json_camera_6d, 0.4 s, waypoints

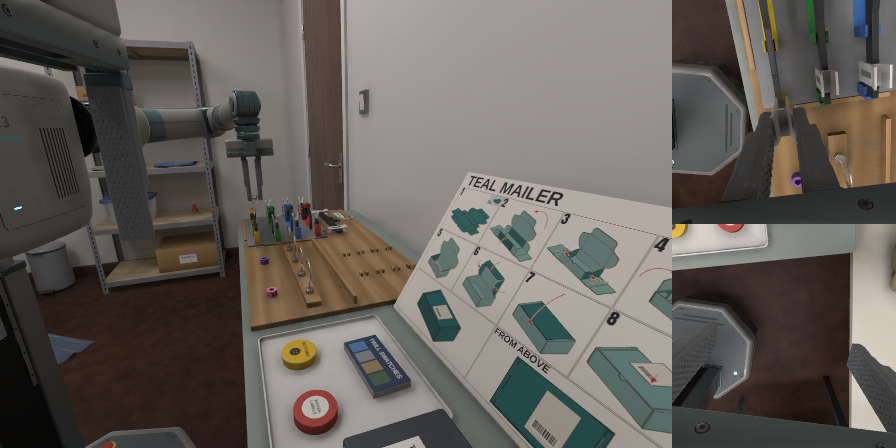R -165 21 203, 2 96 29, 6 29 -96, 128. L -243 -83 956, 3 96 28, 96 -11 27, 19. Base. Camera 352, -3 -96 -29
{"right": {"position": [-0.165, 0.021, 0.203], "rotation": [0.998, -0.040, 0.048, 0.058, 0.289, -0.956], "gripper": 0.128}, "left": {"position": [-0.243, -0.083, 0.956], "rotation": [-0.294, -0.263, 0.919, 0.955, -0.114, 0.273], "gripper": 0.019}, "base": [0.000, 0.000, 0.000]}

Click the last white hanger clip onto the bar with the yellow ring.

{"right": {"position": [-0.164, 0.022, 0.203], "rotation": [0.998, -0.038, 0.048, 0.057, 0.288, -0.956], "gripper": 0.128}, "left": {"position": [-0.253, -0.063, 0.977], "rotation": [-0.294, -0.268, 0.917, 0.955, -0.112, 0.274], "gripper": 0.000}, "base": [0.000, 0.000, 0.000]}
